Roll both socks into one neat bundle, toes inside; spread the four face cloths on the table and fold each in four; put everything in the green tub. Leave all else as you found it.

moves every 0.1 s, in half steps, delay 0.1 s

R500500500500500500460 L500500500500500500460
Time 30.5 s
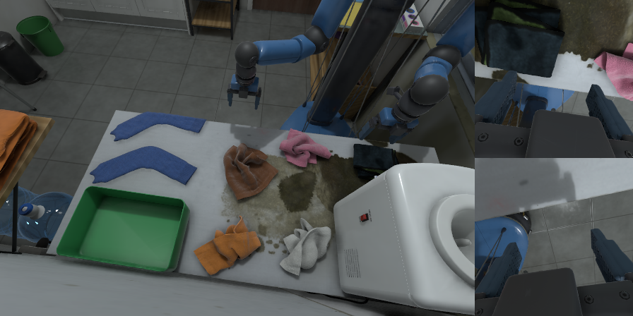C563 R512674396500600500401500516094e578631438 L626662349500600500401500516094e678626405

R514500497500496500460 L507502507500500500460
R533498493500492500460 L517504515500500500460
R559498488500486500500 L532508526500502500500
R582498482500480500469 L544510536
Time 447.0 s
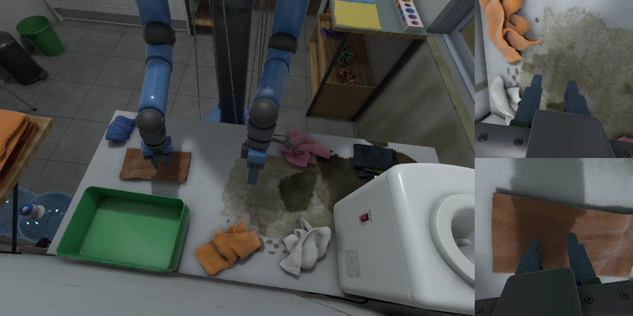C563 R437687336488599491404487477036e441618421 L516667313493591458514542590032e542620414

R540504506505536497500
R538506507505534497500
R544512506506526499500
R550520504504518501500
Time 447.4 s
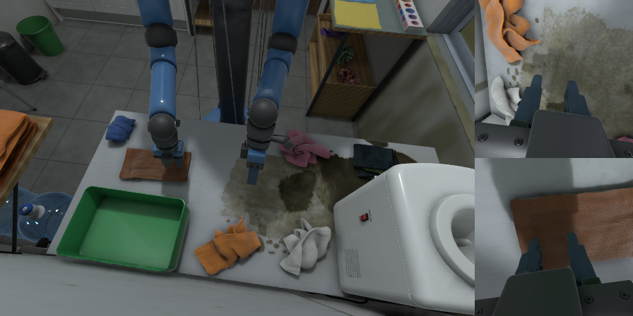C563 R446688337489599499401489502036e443616417 L516667313493591458514542590032e542620414

R544526504501510504500
R531530502501504504500
R516520501500500502500
hold
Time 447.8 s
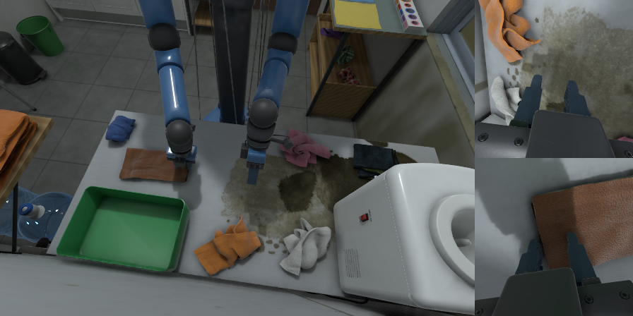C563 R454694338486599501401486509036e447615413 L516667313493591458514542590032e542620414

hold
hold
R500504500
R502508498
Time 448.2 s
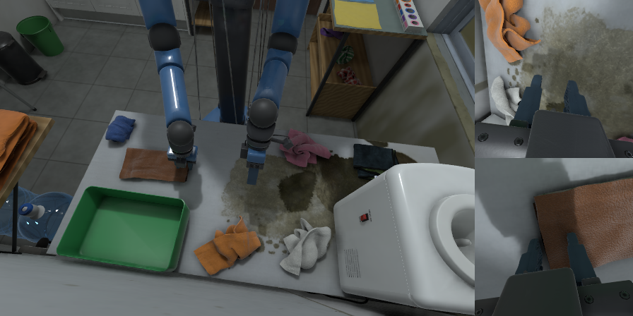C563 R454694338486599501401486508036e447615413 L516667313493591458514542590032e542620414

R502512498
R500516498
R500516498
R500512500
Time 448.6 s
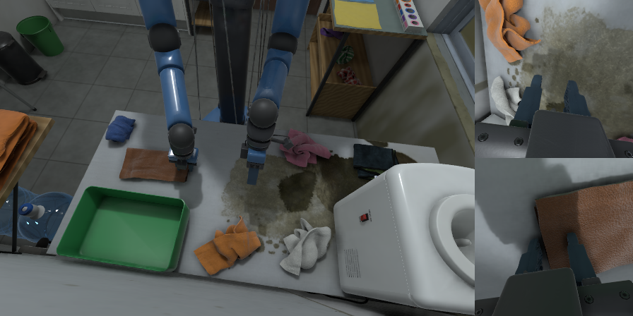C563 R455698337486599501401486508036e447614411 L516667313493591458514542590032e542620414

hold
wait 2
R500504500500500500464
hold
hold
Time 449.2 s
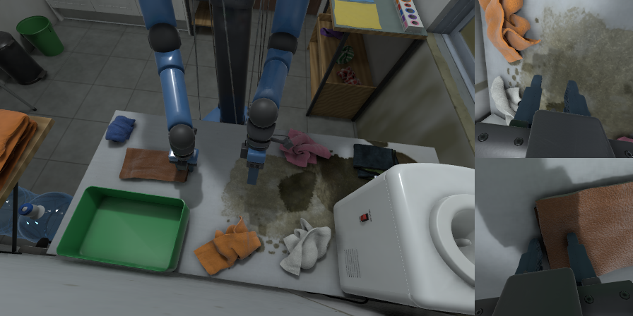C563 R455698337486599501401486509036e447614410 L516667313493591458514542590032e542620414

hold
hold
hold
hold
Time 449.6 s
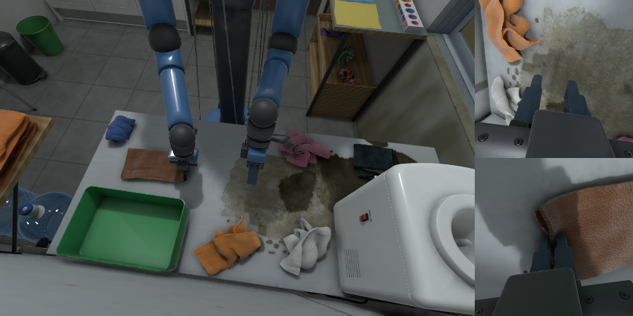C563 R455697337486599500401486509008e447614410 L516667313493591458514542589032e542620414

hold
hold
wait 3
R495504505502500498500
R491494506501500496500
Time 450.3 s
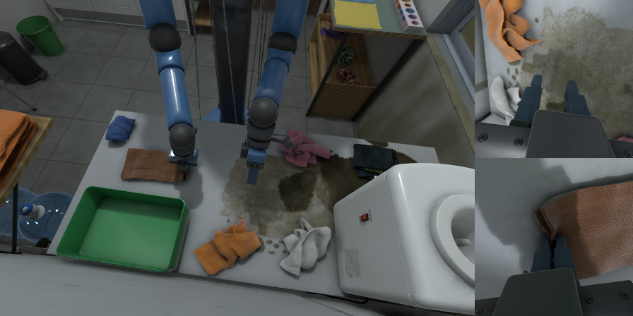C563 R455697337486599500401486509008e447614410 L516667314493591458514542589032e542620414

R489484504501500496500
R488474502501500494500
R488466502501500494500
R486466503499500494500
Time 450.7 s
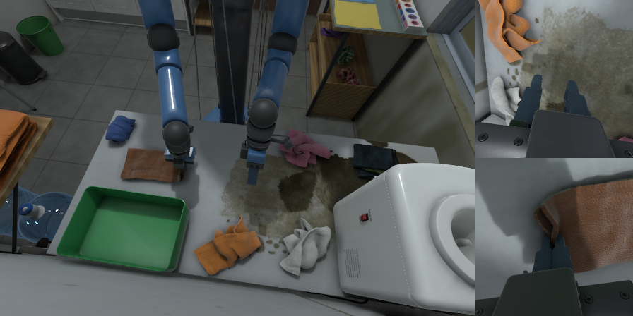C563 R453694337489599501401489509005e446615413 L516667313493591458514542590032e542620414

R488472502
R492480502500500498500
hold
hold
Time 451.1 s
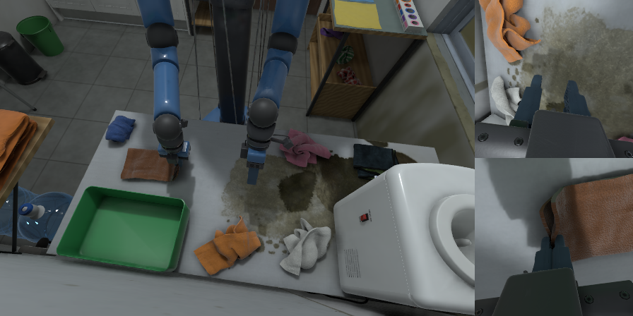C563 R450687338493600500401493509005e444616416 L516667313493591458514542590032e542620414

hold
R500498500
R498496500500500498500
R490490500
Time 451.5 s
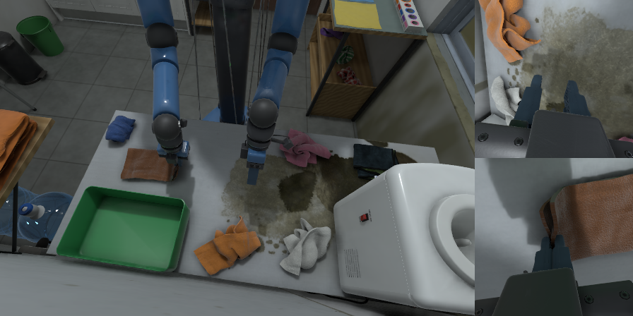C563 R450687338493600500401493509005e444616416 L516667313493591458514542590032e542620414

R482480502500500498500
R472470503501500496500
R460462504501500496500
R452462503499500494500
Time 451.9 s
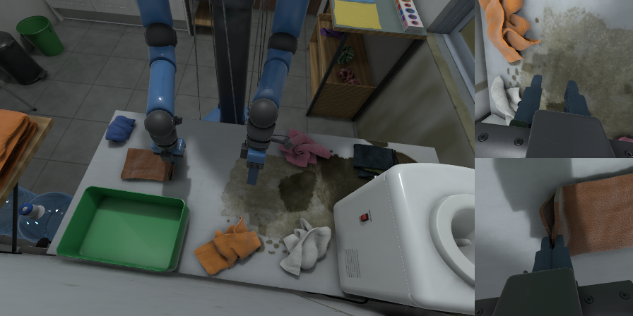C563 R445682338496600500400496509005e442617417 L516667313493591458514542590032e542620414

R450466504498500492500
R448472504500500490500
R446478505500500490500
R446484505500500490500
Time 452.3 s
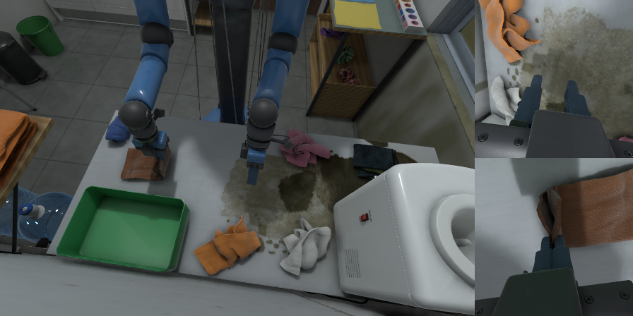C563 R435676339501600500400501509005e439617419 L516667313493591458514542590032e542620414

R444494505500500488500
R442502503500500488500 L500500500
R444508505498500488500
R446516505498500488500
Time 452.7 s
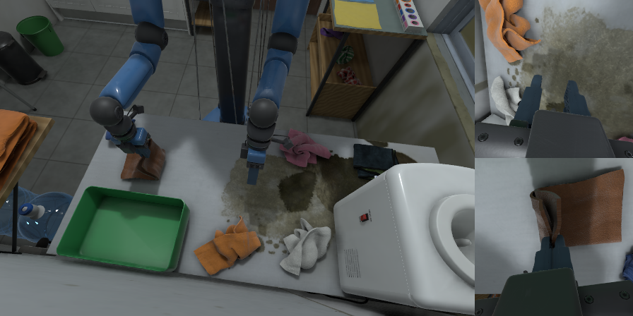C563 R421674340511599499401511509005e433617418 L516667313493591458514542590032e542620414

R448526504500500490500
R452534503500500490500
R458538504498500490500
R468532502499500494500
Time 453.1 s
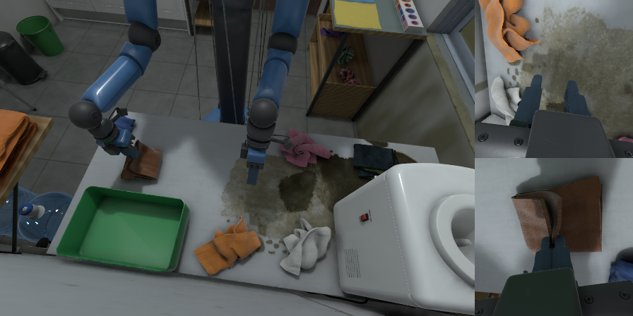C563 R411679341519598499402519508005e429616416 L516667313493591458514542590032e542620414

R478522502499500496500
R488510502
R496504501
R500500500
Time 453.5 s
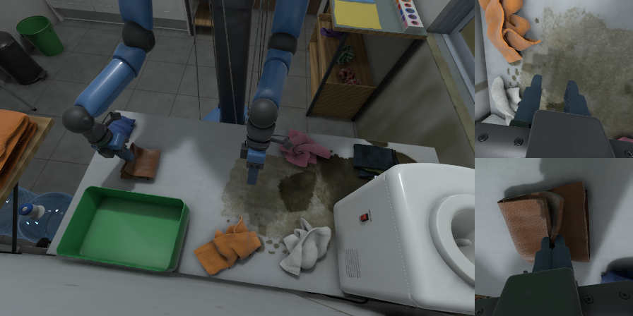C563 R406685341522597498403522508005e426614414 L516667313493591458514542590032e542620414

hold
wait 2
R496504501
R492512502
R486518501
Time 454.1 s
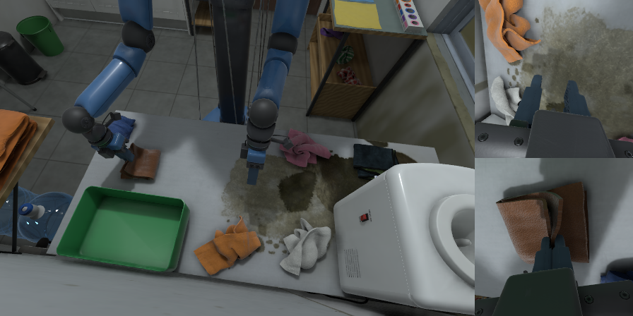C563 R406686341522597498403522508005e425614414 L516667313493591458514542590032e542620414

R482522502
R482526502
R484528501
R488522500
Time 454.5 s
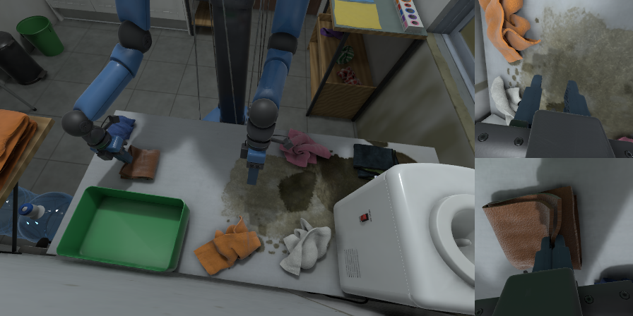C563 R402690342522597498403522508005e424613412 L516667313493591458514542590032e542620414

R492514500
R496508501
hold
hold
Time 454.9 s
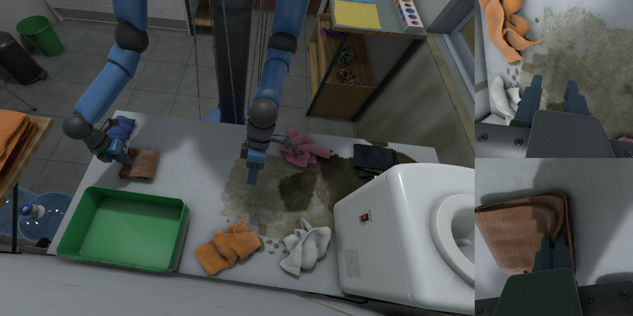C563 R400694342523597498403523508005e422612411 L516667313493591458514542590032e542620414

R500502502500500500529
R498500500
R494498501
R490496502
R488494502
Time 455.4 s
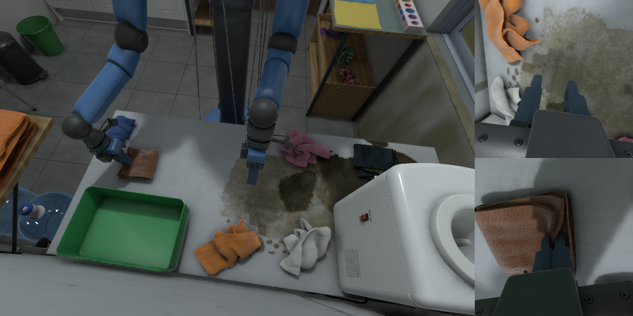C563 R400693342523597498403523508005e422612411 L516667313493591458514542590032e542620414

R488492502
R490488500
R494486501
R498476500
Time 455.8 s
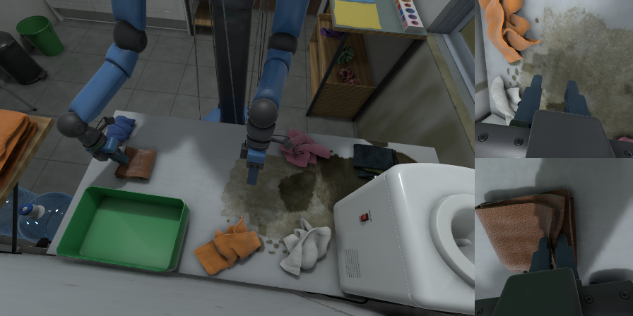C563 R397691342523597498403523508025e421612411 L516667313493591458514542590032e542620414

R500466500
R500454500
R500452502
R500468500
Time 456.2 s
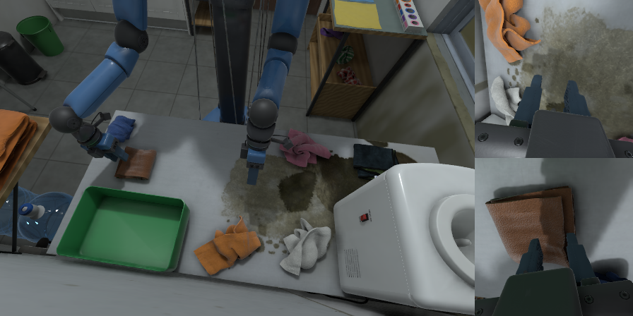C563 R397683342522597498403523508034e422613413 L516667313493591458514542590032e542620414

hold
R500498500
hold
R502500500500500500496 L500500498500500500497
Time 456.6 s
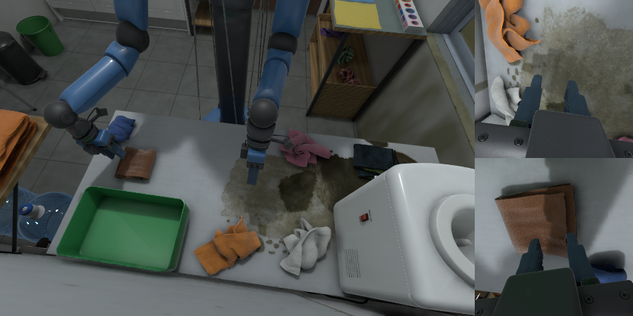C563 R397680342522597498403523508034e422613413 L516667313493591458514542590032e542620414

R506494501498494502500 L502498487500496500497
R512486500497486507500 L501496473502490500497
R518480498494478509500 L502494457504482499500
R524476497492472512500 L503494444504478499500
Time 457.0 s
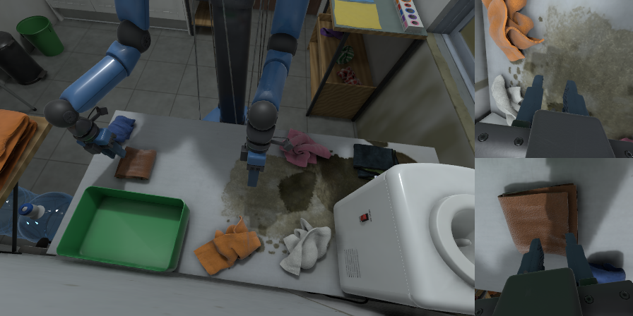C563 R398679342520598498402520503030e423614414 L516666310495591459511542590029e541619411

R526472495492470512500 L502494438504476501500
R526472495492470512500 L502494440504476501500
R526472497492470512500 L502492440504476499500
R526472497493470514500 L502492440504476499500
